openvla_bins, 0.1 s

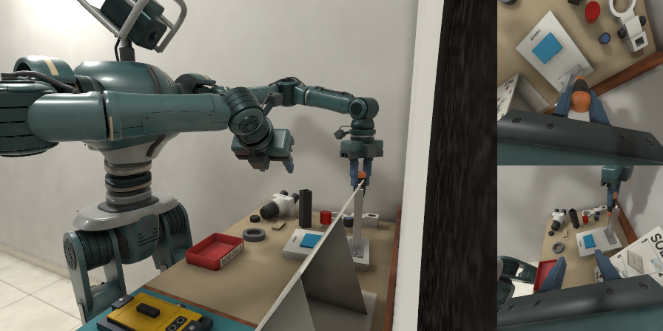R 60 2 661, 35 44 83, 91 5 -40, 54. L 322 47 863, 2 98 18, 96 -7 28, 29. Base. Camera 418, -2 -98 -18

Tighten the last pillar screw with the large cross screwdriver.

128 128 128 128 128 128 126 128 128 128 128 128 128 3 128 128 128
